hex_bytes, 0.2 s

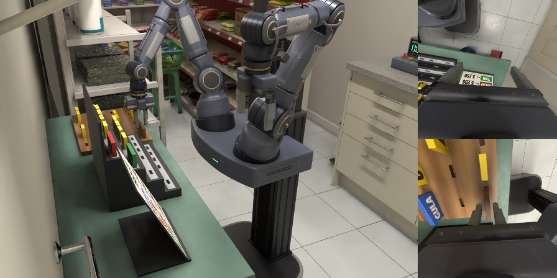R -276 652 1441, 0 100 0, 92 0 39, 26. L 117 393 912, 0 100 0, 49 0 -87, 110. Base. Camera 724, 0 45 89, 100 0 0

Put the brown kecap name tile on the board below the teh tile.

7FB805873800800800C3C800800800800800800000800800800
